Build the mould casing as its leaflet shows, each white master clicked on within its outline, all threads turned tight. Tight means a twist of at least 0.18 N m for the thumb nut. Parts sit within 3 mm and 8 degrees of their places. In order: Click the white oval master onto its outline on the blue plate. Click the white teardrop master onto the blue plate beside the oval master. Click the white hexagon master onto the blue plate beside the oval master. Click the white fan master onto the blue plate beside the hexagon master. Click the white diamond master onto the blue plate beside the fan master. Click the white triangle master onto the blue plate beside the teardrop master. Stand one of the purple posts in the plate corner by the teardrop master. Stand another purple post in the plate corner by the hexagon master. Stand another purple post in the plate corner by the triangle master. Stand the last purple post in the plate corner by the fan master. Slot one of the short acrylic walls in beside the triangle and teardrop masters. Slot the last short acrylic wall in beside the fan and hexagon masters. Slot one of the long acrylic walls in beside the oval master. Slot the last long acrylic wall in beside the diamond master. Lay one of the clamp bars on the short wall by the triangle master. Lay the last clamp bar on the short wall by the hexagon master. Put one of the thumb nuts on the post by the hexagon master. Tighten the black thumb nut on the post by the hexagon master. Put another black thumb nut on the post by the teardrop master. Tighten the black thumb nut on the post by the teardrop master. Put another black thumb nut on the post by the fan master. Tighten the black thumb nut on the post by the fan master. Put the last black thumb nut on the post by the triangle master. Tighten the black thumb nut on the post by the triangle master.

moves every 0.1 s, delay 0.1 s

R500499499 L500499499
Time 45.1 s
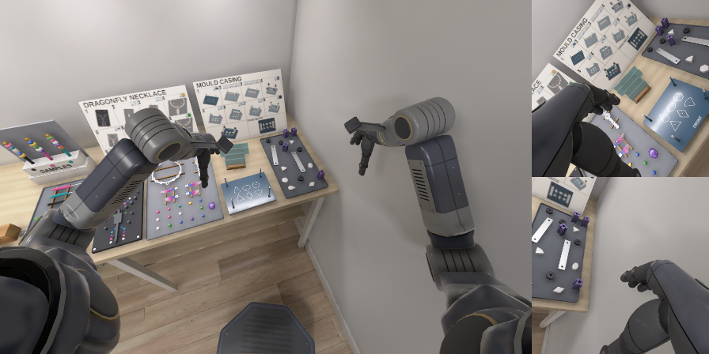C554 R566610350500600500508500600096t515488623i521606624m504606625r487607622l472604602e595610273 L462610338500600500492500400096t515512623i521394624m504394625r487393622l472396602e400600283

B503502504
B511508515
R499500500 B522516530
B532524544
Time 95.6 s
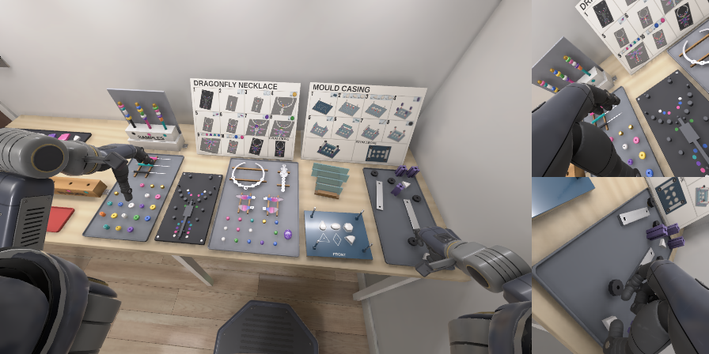C554 R620658296531595491499510600016t517525606i517568608m507544574r490540566l479539560e622573205 L417610328500600499492499400096t515512623i521394624m504394625r487393622l472396602e390606246

R518506496499523497500e503509512
R511503497499514498500e504502510
Re501502504
hold
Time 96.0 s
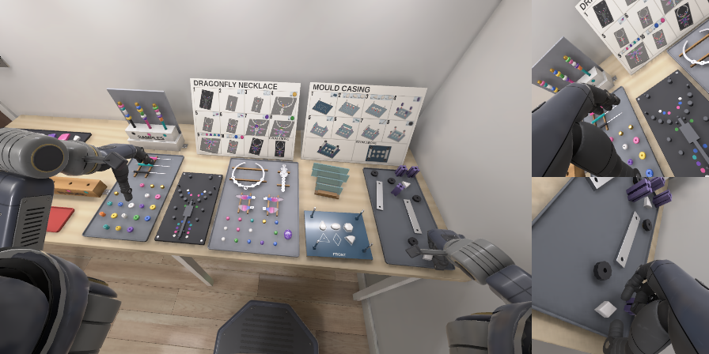C554 R626660295530593481527511596016t517525606i517568608m507544574r490540566l479539560e622578209 L417610328500600499492499400096t515512623i521394624m504394625r487393622l472396602e390606246

hold
R500507500e503498506
R500515501501499499500e504499510
R500515501e502502507
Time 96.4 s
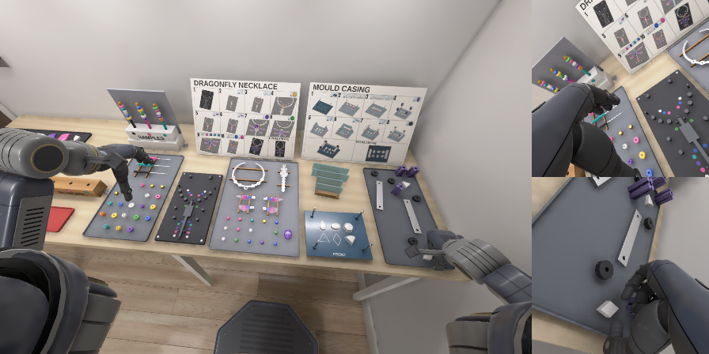C554 R626662295531593481527510596016t517525606i517568608m507544574r490540566l479539560e622578210 L417610328500600500492500400096t515512623i521394624m504394625r487393622l472396602e391607246

R499512499
R499506498
hold
R500500499
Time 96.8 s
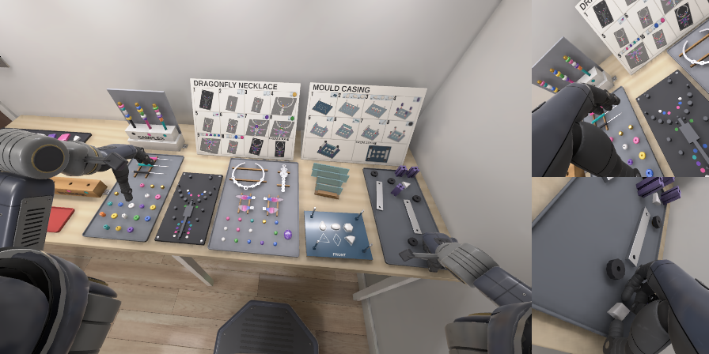C554 R626667295532593482526510596016t517525606i517568608m507544574r490540566l479539560e622580211 L417610328500600499492499400096t515512623i521394624m504394625r487393622l472396602e391607246

Rt500505500i500495500
hold
Ri500495500
Ri501495500
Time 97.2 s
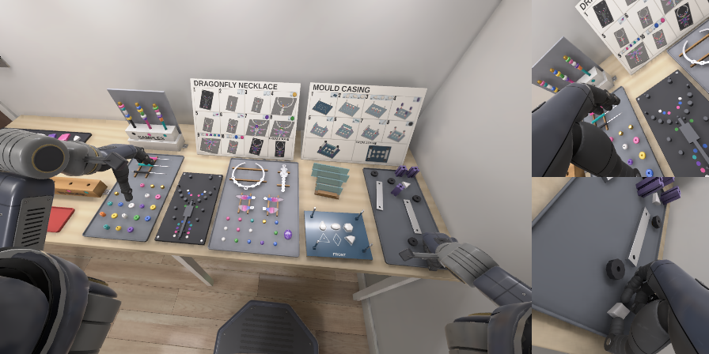C554 R626667296532593482526510596011t517529606i517565608m507544574r490540566l479539560e623580212 L417610328500600499492499400096t515512623i521394624m504394625r487393622l472396602e391607246

Rt500501500i501495500
Rt500502500i501495500
Ri499500500
Rt500502499i500498498r500500499l500500499
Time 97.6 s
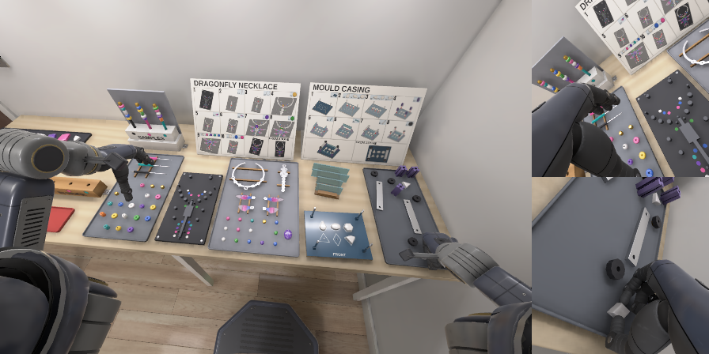C554 R626667295532593482526510596007t517531606i518561608m507544574r490540566l479539560e623580211 L417610328500600499492500400096t515512623i521394624m504394625r487393622l472396602e391607246

Rt501505498i501494497m500500497r500500497l500500497
Rt501507497i502492496
Rt500504498i501494497m500500497r500500497
Ri501493497m500500497r500500497l501501498
Rt500505497i501492496m500500497l501501498
Ri501493497m500500497r500500497l501501498
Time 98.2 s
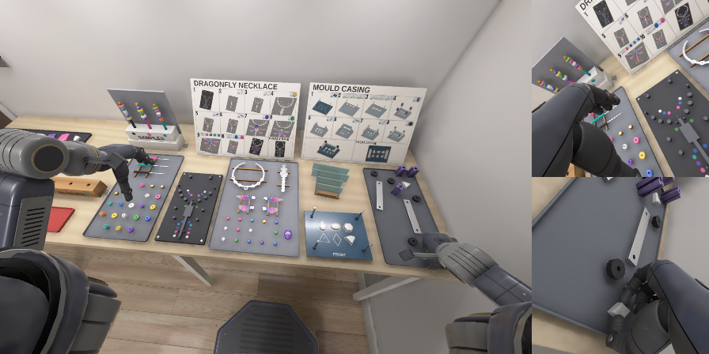C554 R626667295532593482526510596006t518531606i518561608m507544570r491540562l479540556e623580212 L417610328500600499492499400096t515512623i521394624m504394625r487393622l472396602e391607246

Rm500500497r500500497l500500498
R495494500500498500500t500503498i501494497m500500497l500500498
R487484502500493500500t500504498m500500497r499501497l500500498
R474476504500486500500t500501499i501496498m500500497l500500498
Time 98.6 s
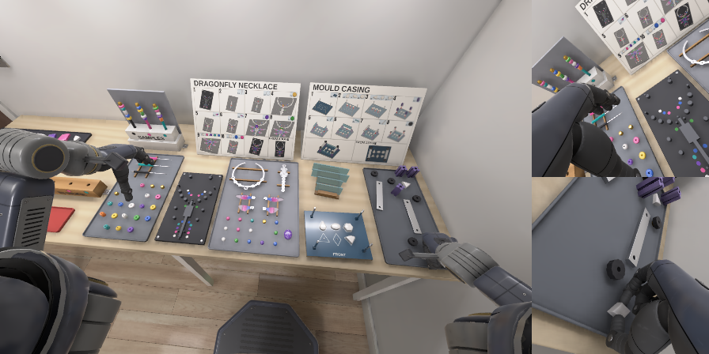C554 R625666296532593482525510596006t518532606i518561608m507544566r491540559l479540554e623580212 L417610328500600499492499400096t515512623i521394624m504394625r487393622l472396602e391607246

R458475506500479500500m500501498l500501499
R449476508500475500500t500502498r500502500l500501499
R446478509500473500500t500503498i501495498r500502500e510476520
R446479509499472500500i501494497r500502499e510477526
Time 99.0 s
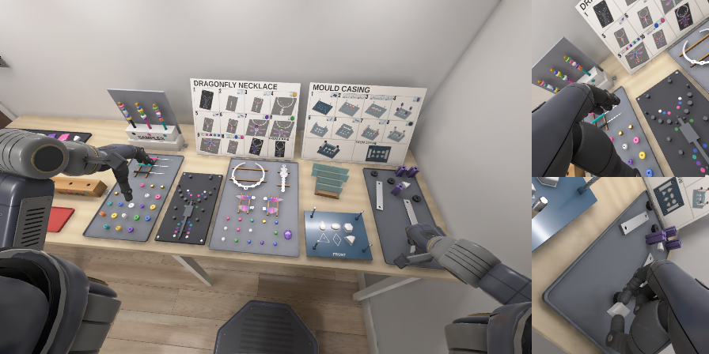C554 R609655299536593492496510599007t518532606i518561608m507545563r490541557l478541552e625571214 L417610328500600500492500400096t515512623i521394624m504394625r487393622l472396602e391607246

R447481508499473500500i501495497e508481530
R447485508500473501500i501494497e506485534
R446491508500473501500t500501498i501496498e505489541
R448503509500473500500i500496498
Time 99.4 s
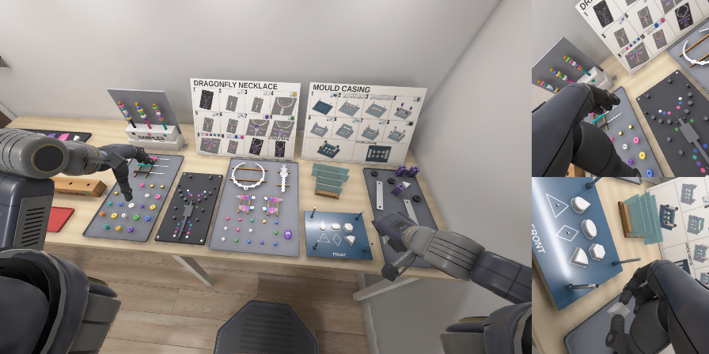C554 R585647303536593507456511589007t518532606i518561608m507545563r490543556l478542551e629563227 L417610328500600499492499400096t515512623i521394624m504394625r487393622l472396602e391607246

R451517508500474500500
R459527507500478501500t499502499i500495498
R468531505500483501500t500503499
R479525503500489501500t500504498i501494497
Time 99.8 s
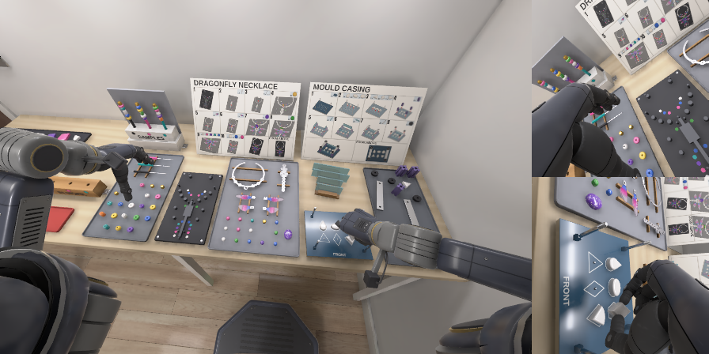C554 R566651307532593518428511568007t518531606i518561608m507545563r490543556l478542551e629567246 L417610328500600499492499400096t515512623i521394624m504394625r487393622l472396602e391606246

R491512500t500505497i501493496
Ri501494497
Rt499501498i501496498
hold
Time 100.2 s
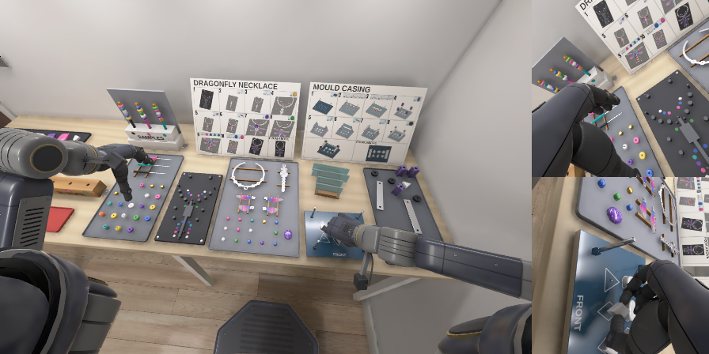C554 R558660308528593522419511558007t518531606i518561608m507545563r490543556l478542551e627573251 L417610328500600499492499400096t515512623i521394624m504394625r487393622l472396602e391606246

Rt499501499m500500501r500500501
hold
R501499500
hold
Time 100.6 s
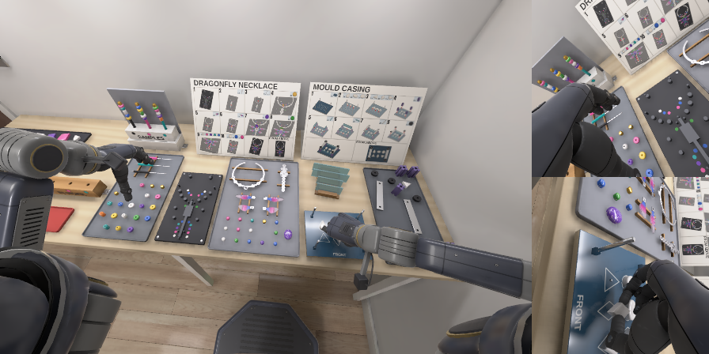C554 R558660309528593522419511558007t518531606i518561608m507545564r490543557l478542551e627573251 L417610328500600499492499400096t515512623i521394624m504394625r487393622l472396602e391606246

hold
hold
R500504500500499500500t500503498
R500509500501498500500m500500499r500500499
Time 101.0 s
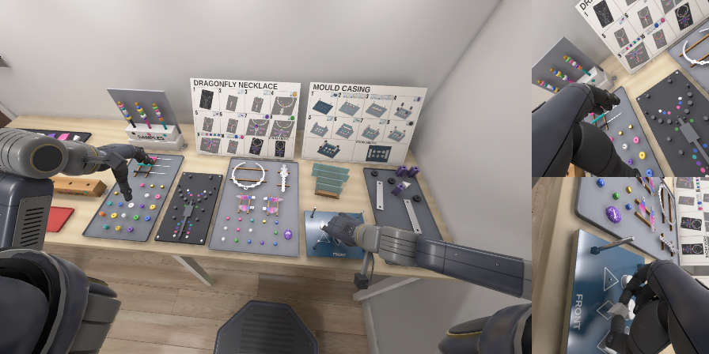C554 R558660309528593522419511558007t518531606i518561608m507545564r490543557l478542551e627573251 L417610328500600499492499400096t515512623i521394624m504394625r487393622l472396602e391606246

R500511499t500504498i501494498
R500510499
R500509499
R501509499t500505497i501493497
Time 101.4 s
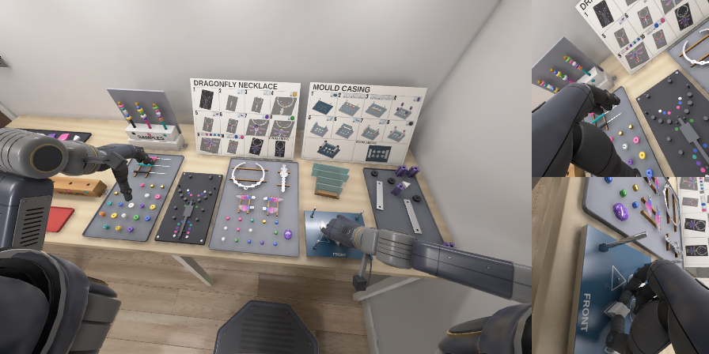C554 R558664309528593524418510557007t517531606i518561608m507545563r490543556l478541551e626576250 L417610328500600500492500400096t515512623i521394624m504394625r487393622l472396602e391606246

R501509499499500500500t501507497i501492497
R501508499t501508497i501491497
R501503499t502509496i502490496
R501499499t501510496i502489496
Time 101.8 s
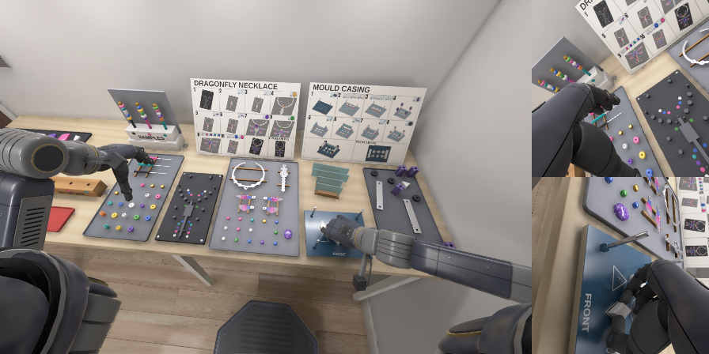C554 R558664310527593524418509557007t517531606i518561607m507545563r490543556l478541551e626577251 L417610328500600500492500400096t515512623i521394624m504394625r487393622l472396602e391607247

R501499499i502488495
Rt501510495
hold
Rt500509496i502490495
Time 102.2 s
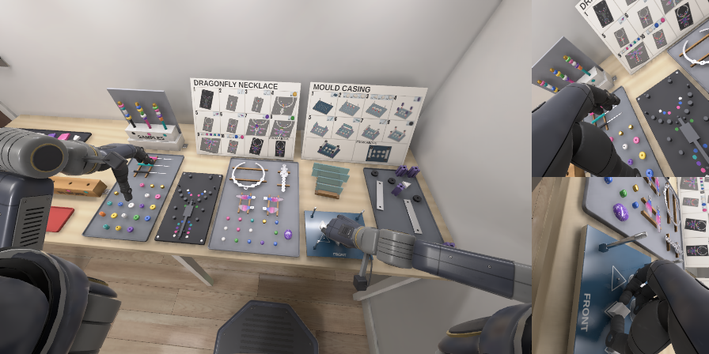C554 R558664309528593523418510557007t518531607i518561608m507545563r490543556l478541551e627576250 L417610328500600499492499400096t515512623i521394624m504394625r487393622l472396602e391606246

Rt500505498i502493497m500501499l500501499
R500503500499500500500t500505497
R500507500499499501500t500507496i502491495
R501510499498499501500t500509496i501490495
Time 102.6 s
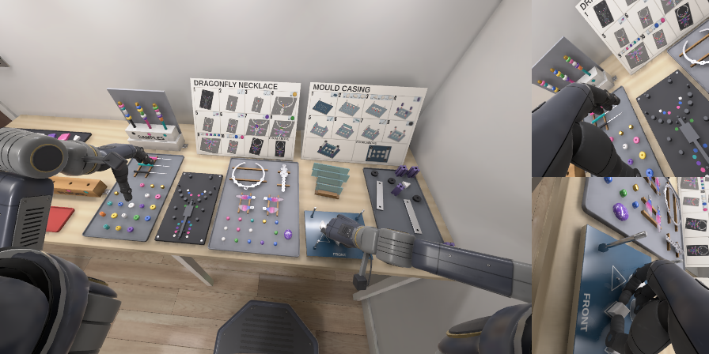C554 R558664309528593523418510557007t518531606i519561608m507546562r490543556l478542551e626576251 L417610328500600500492500400096t515512623i521394624m504394625r487393622l472396602e391606246

R501513499t500510495i501489495
R501513499498500500500t501512495i502488495
R502511499t501514493i502487495
R501506499
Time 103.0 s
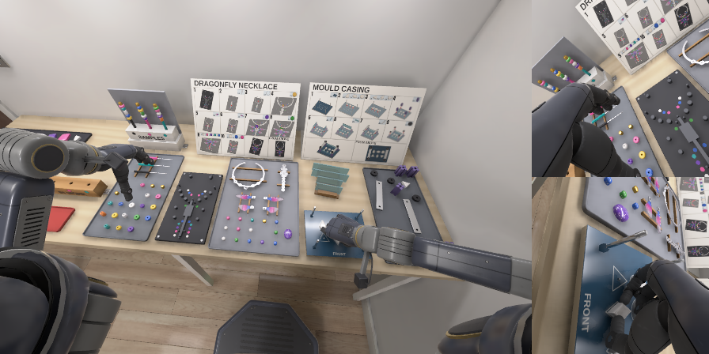C554 R558665310525594522418509556008t518531606i518561606m507546562r490543556l478542550e626575253 L417610329500600500492500400096t515512623i521394624m504394625r487393622l472396602e391607247

R501500499
R501499499i503486494
hold
hold
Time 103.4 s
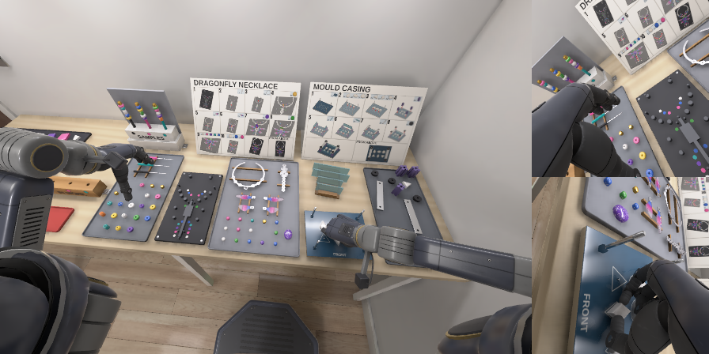C554 R558664309526594521418510556007t518531607i520560608m507546562r490543556l478542550e627573253 L417610328500600499492499400096t515512623i521394624m504394625r487393622l472396602e391606246

hold
R501497498499501500500
R501493499499502501500t502512493i497488493
R500490499499503502500t502511494
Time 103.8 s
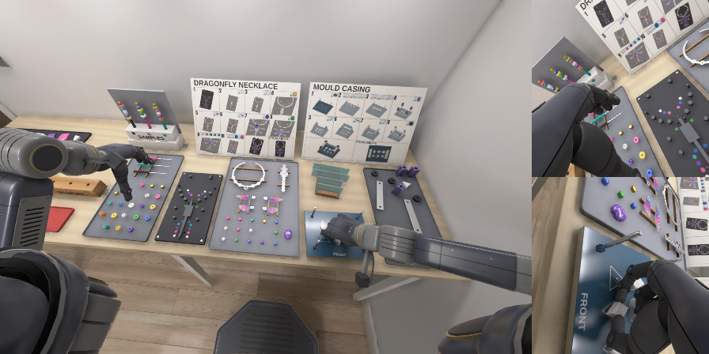C554 R558663309526595520418510557006t517532607i523560609m507546562r490543556l478542550e627572253 L417610328500600499492500400096t515512623i521394624m504394625r487393622l472396602e391606246

R500489499499504502500t502506497i498491495
R500493499t501503498i501494497
hold
hold
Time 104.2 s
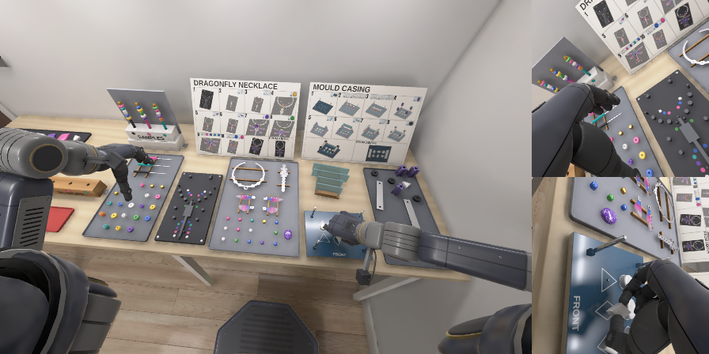C554 R558659309525595518420509560007t519531607i518561608m507546562r490543556l478542550e627570252 L417610328500600500492500400096t515512623i521394624m504394625r487393622l472396602e391606246

Rm500499501l500499501
R500501499499499500500
R499503499498494499500
R499506499497490499500
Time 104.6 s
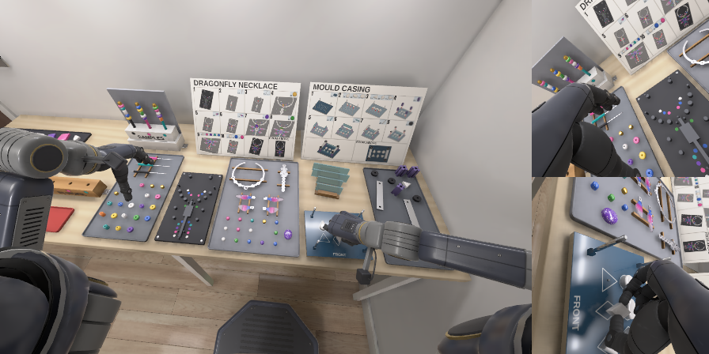C554 R558660309525595517419510558007t519531607i518560608m507545563r490543556l478541551e627569253 L417610328500600499492500400096t515512623i521394624m504394625r487393622l472396602e390606246

R500509500497492499500
R500510500498495500500
R500510499
R500509499500499500500
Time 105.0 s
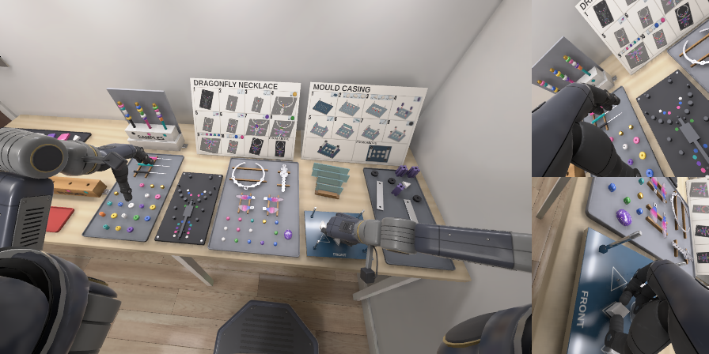C554 R558664309524596516414513549007t519531607i518560608m507545563r490543556l478541551e625564261 L417610328500600499492499400096t515512623i521394624m504394625r487393622l472396602e391606246

R500511498t499506497i501493497
R500512498t499507497i501492497
R500512498t499509496
R500511498t499510495i501491497
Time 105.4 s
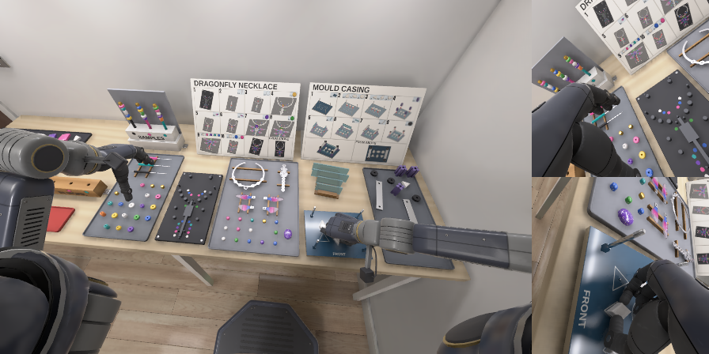C554 R558665310523596517413512548007t519530607i518560606m507545563r490543556l478541551e625565263 L417610328500600500492500400096t515512623i521394624m504394625r487393622l472396602e391607247

R500505498t500511495i502490497
R500500498t500512495
R500499498
R500499498m500500499
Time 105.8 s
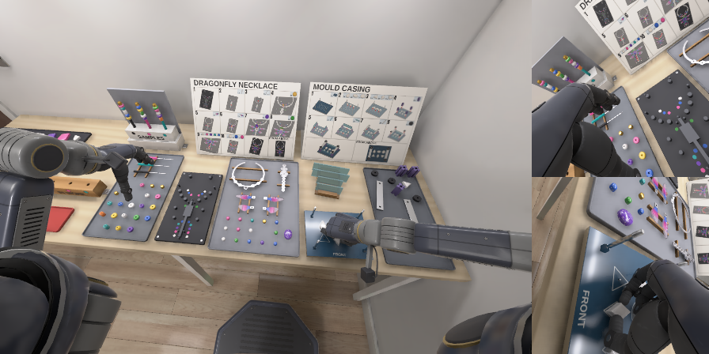C554 R558664309523596516413513548007t519531607i519560607m507545563r490543556l478541551e625564262 L417610328500600499492499400096t515512623i521394624m504394625r487393622l472396602e391606246

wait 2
Rt499509496i501492496
Rt500503499i500497499
Rt500499500i500501500
Rt500497500i500502500
Rt500496501i500504500
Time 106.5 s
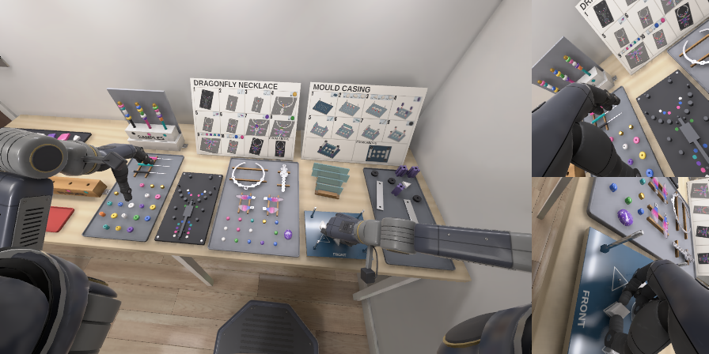C554 R558664309524596516413513548007t519531607i518560608m507545562r490543556l478541551e625564262 L417610328500600499492499400096t515512623i521394624m504394625r487393622l472396602e391606246

Rt500495500i500504500
Rt500498500i500504500
hold
Ri500503500
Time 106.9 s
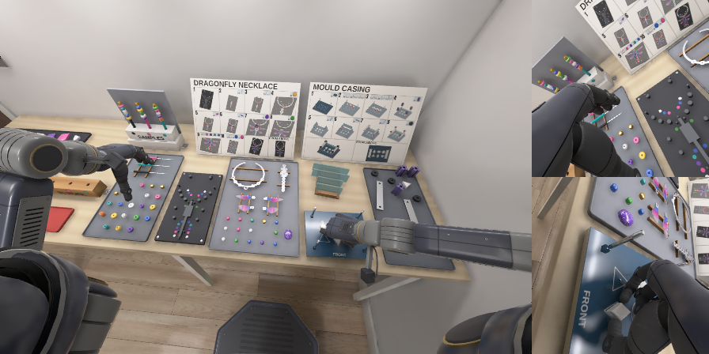C554 R558664309524596516413513548014t519526608i519564607m507545562r490543556l478541551e625564262 L417610328500600499492500400096t515512623i521394624m504394625r487393622l472396602e391606246

Re502508493
Re504517484
Re504522479
Ri499501501e503524477
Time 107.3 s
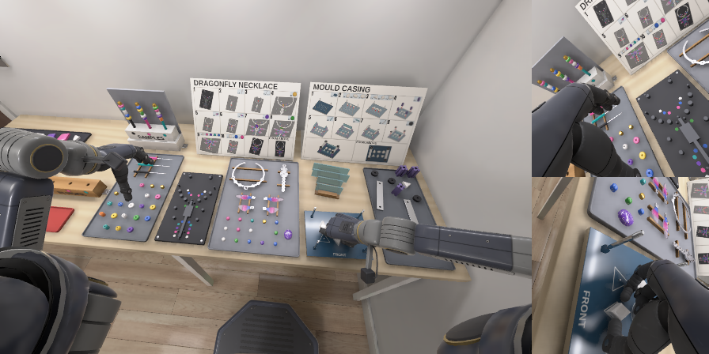C554 R558664309524596516414513548014t519526608i519566607m507545562r490543556l478541551e626567258 L417610328500600499492499400096t515512623i521394624m504394625r487393622l472396602e391606246

Re501528474
R500500500e498531474
Ri500500501e495533473
R500494500e495525477
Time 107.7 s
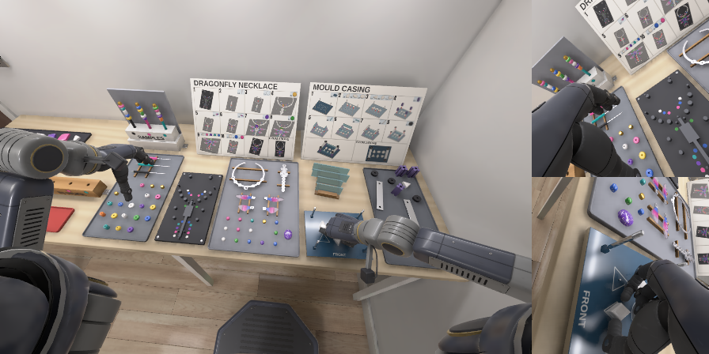C554 R558664309523596516413513548015t519526608i518566607m507545562r490543556l478541551e626579247 L417610328500600499492500400096t515512623i521394624m504394625r487393622l472396602e391607246

R500480499i500499501e500504488
R500467499t499500499i500500499m500499505r500499502l500500501
R500460500t499501499i500500499m500499506r500498506l501498505
R499459500t499501499m500501507r500499505l501499504
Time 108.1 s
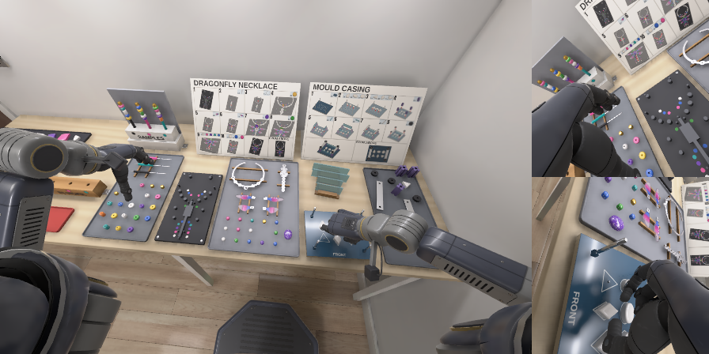C554 R558656309524596516413513548014t519526607i518566608m507544563r490542557l478541551e626582241 L417610328500600499492499400096t515512623i521394624m504394625r487393622l472396602e390606246

R499461499m500500506r500499503
R500468499m500500505r500500502l501499503
R500483499t499500500i499500500m500499504r500500502
Rr500500502l501499503
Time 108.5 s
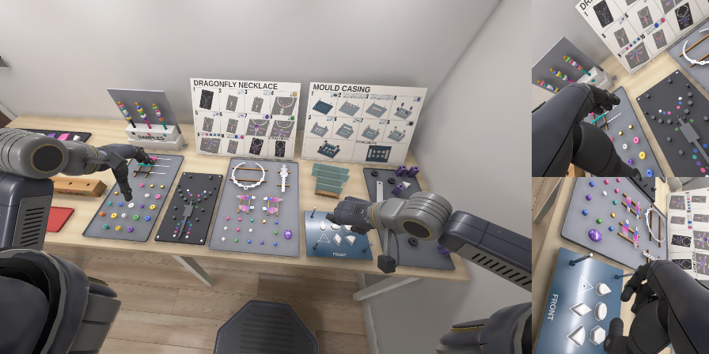C554 R558639309524596516413513548013t518527606i518566607m507544572r490541562l479540556e628572242 L417610328500600499492499400096t515512623i521394624m504394625r487393622l472396602e391606246

Rr500500502l500500502
Rr500500502
Ri500501502
Rt501496506i499507509m499500508
Rt501483516i500521517m498510530
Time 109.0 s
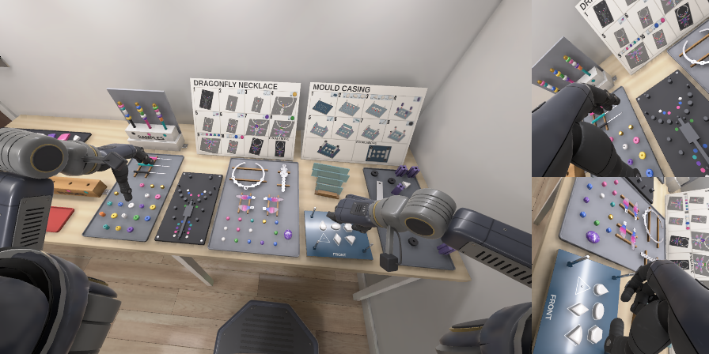C554 R558638309524596516413513548013t517527607i517567608m507543574r490541565l479539559e628571242 L417610328500600499492499400096t515512623i521394624m504394625r487393622l472396602e391606246

Rt499470517i502532515m499537547
Rt499469510i506529506m500560540r500499501
Rt498477501i506514500m501546521
Rt498489498i505506498m501527503
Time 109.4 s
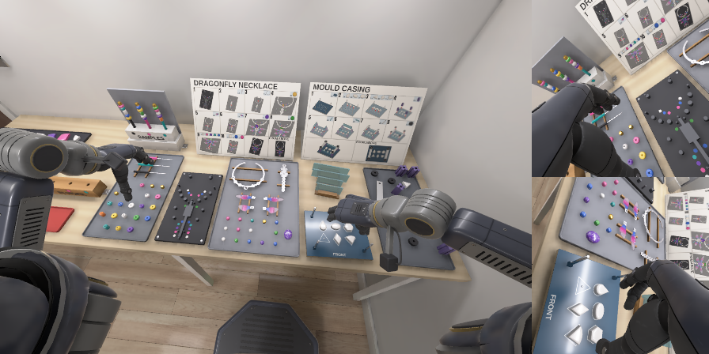C554 R558638309524596516413513548073t517500625i519600626m505576622r490541565l479539559e628571242 L417610328500600499492499400096t515512623i521394624m504394625r487393622l472396602e391606246

Rt498495499m501511500
hold
Rt500499500
R501500499t500504501i500501500m500499500
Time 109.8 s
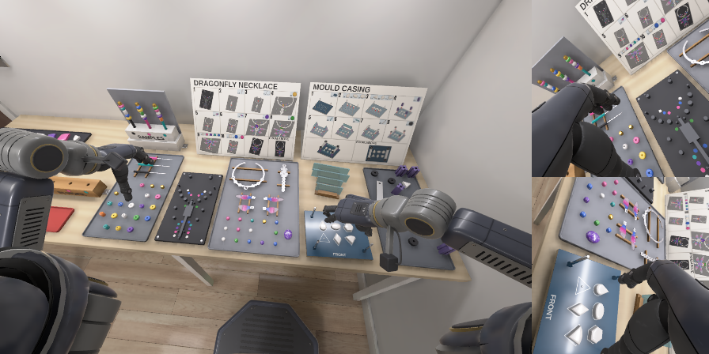C554 R558638309524596516413513548096t515488623i523601626m506605625r490540566l479539559e628571242 L417610328500600499492499400096t515512623i521394624m504394625r487393622l472396602e391606246

R508500505500508501500t500515502i500493500m500489500
R519501513499518502500t500516501i500491500m500489500
R527502518499525503500t500513500i500491499m500489500
R531502521499528503500t500509499i500491499m500488499
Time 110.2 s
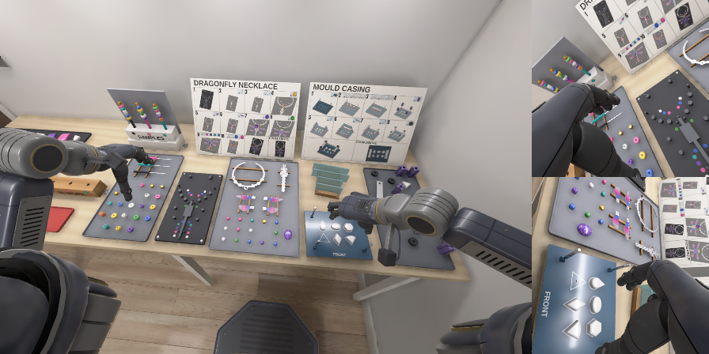C554 R562639312524596512420512559081t515500625i523595626m506597626r490540566l479539559e628573240 L417610328500600499492500400096t515512623i521394624m504394625r487393622l472396602e391606246

R532502522500530503500t500513500i500490500m500488500e496513499
R533503523500531503500t500515500i500488500m500488500
R533503523500531503500t500513500i500488500m500488500
R532503522501530503500t500510500i500488500m500488500
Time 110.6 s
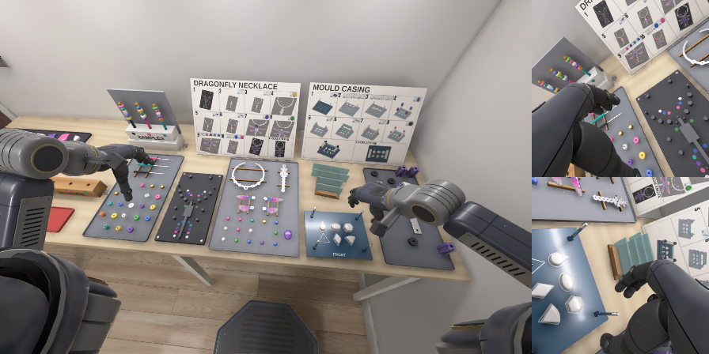C554 R576640322522598500454510588053t515515624i523583626m506583625r490540566l479539559e627580239 L417610328500600499492499400096t515512623i521394624m504394625r487393622l472396602e391607246

R533504522501530502500t500508500i500488500m500488500
R534505522501531502500t500501500i500498500m500499500e494514513
R533505522502532503500i500499500m500499500e494512515
R534505522503531503500t500501500i500498500m500498500
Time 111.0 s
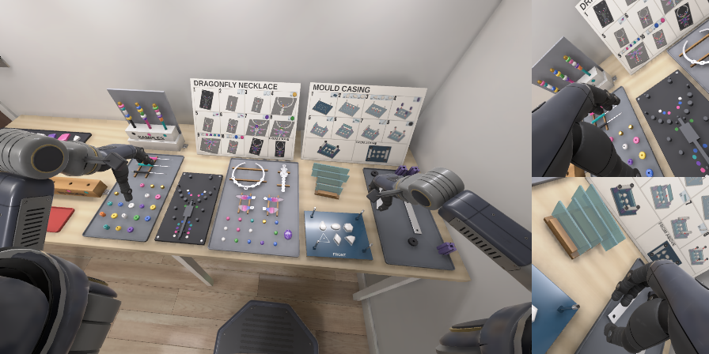C554 R590642332515598492499508600030t515525624i523569626m506570625r490540566l479539559e624587242 L417610328500600499492500400096t515512623i521394624m504394625r487393622l472396602e391607246

R533504522503531502500t501510498i500492499m500493499r500500498l500500499
R532504521503530501500t500503500i500497500m500496500r499500500l500500501
R532505521503530501500t500506499i500497499m500497499r500500499l501500500e492506524
R533505521503531501500t499497501i500502500m500500501r500500501l500500501e492503527
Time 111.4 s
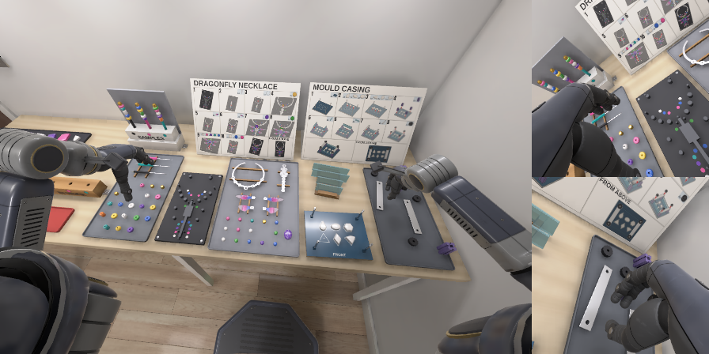C554 R605645342507599491545505589021t516530623i523565625m506566625r490540565l479539559e621592250 L417610328500600499492500400096t515512623i521394624m504394625r487393622l472396602e391607246

R533505521504531501500e490502529
R532505521504530500500e489501530
R533504521504530499500e487498533
R533504521504531499500t500499500e484496537
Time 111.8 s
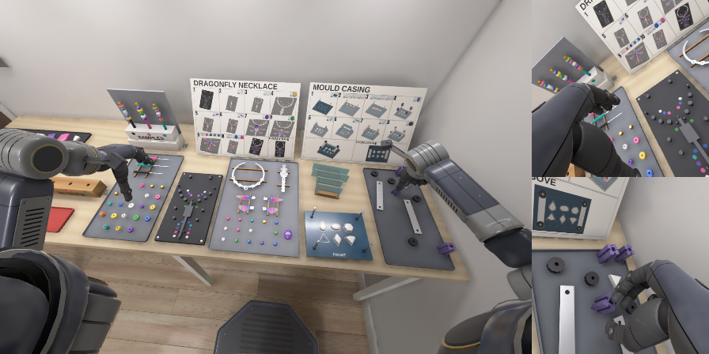C554 R619647352501600493580503559024t515528624i523567625m506567626r490540566l478539560e616593262 L417610328500600500492500400096t515512623i521394624m504394625r487393622l472396602e391607246

R531507520504529499500e482494537
R526511518503525499500
R519514513502518499500
R510518506502510499500
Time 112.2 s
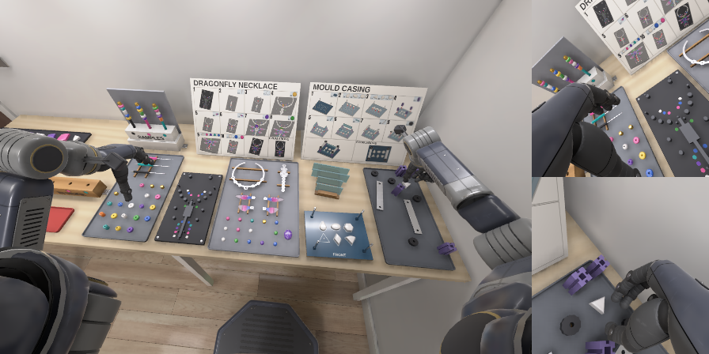C554 R632651361500600498598501519025t515527624i523567625m506567626r490540566l478539560e609591277 L417610328500600499492500400096t515512623i521394624m504394625r487393622l472396602e391607245

R505514502501505499500
hold
R500499499
R499499499
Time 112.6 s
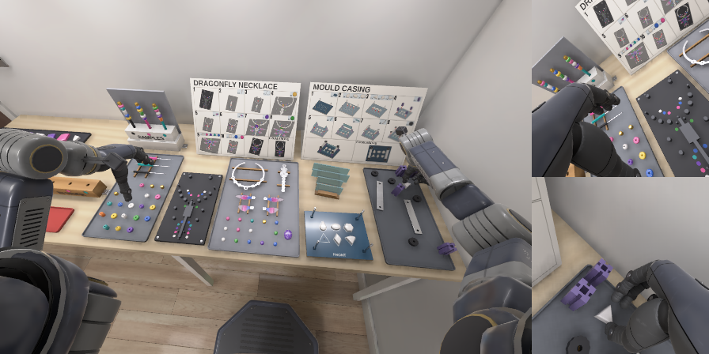C554 R635657363500600499600500509025t515527624i523567625m506567626r490540566l478539560e604592282 L417610328500600499492500400096t515512623i521394624m504394625r487393622l472396602e391607245

hold
hold
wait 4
R499499498
hold
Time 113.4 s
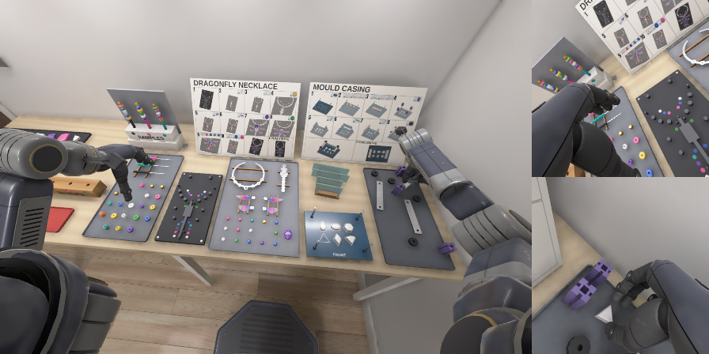C554 R635657363500600499600500509025t515527624i523567625m506567626r490540566l478539560e604592282 L417610328500600499492499400096t515512623i521394624m504394625r487393622l472396602e391607245

hold
R502506500501499500500
R503513500501498500500
R502515499
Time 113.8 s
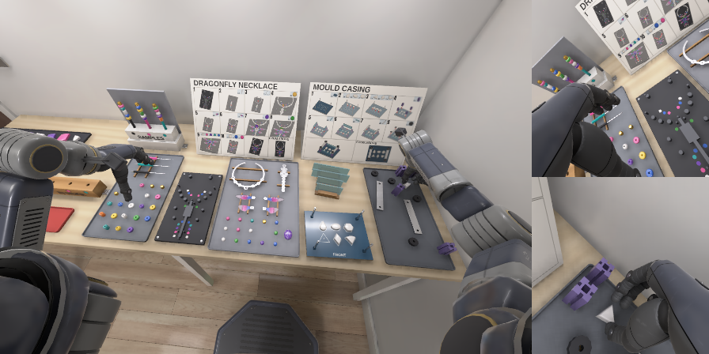C554 R636659363500600500599500510025t515527624i523567625m506567626r490540566l478539560e604592282 L417610328500600499492500400096t515512623i521394624m504394625r487393622l472396602e391607245

R500511499
R499506499
hold
hold
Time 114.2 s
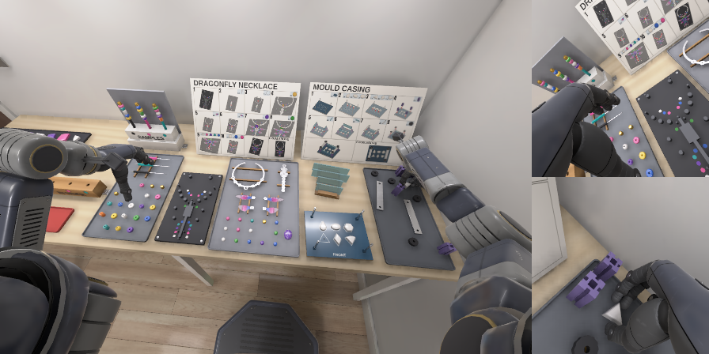C554 R636663363500600500599500511025t515527624i523567625m506566626r490540566l478539560e602594282 L417610328500600499492499400096t515512623i521394624m504394625r487393622l472396602e391607245

Rt500504500i500497500m500495499
Rt500505500i500496500m500494499
Rm500494500
Rt501506500i500496500m500495500
Ri500496500m500496500
